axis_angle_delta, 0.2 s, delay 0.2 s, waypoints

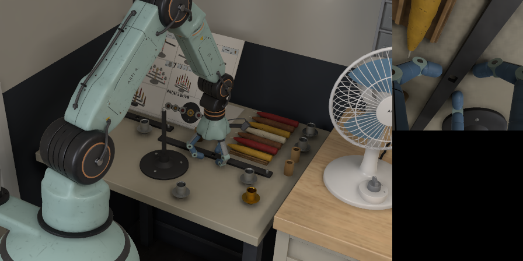R 440 -87 -1, 1 0 -100, -100 0 -1, 47, tips 0 -32 132, 27 16 132, -27 16 132. Base. Camera -848 -716 1039, 74 39 -55, 48 -88 2

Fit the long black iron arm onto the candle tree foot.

position: 0.0 0.0 -0.3; rotation: -0.18 0.16 0.97 0.5; gripper: 3.8; thumb: 0.0 0.4 0.0; index: -0.4 -0.2 0.1; middle: 0.4 -0.2 0.1
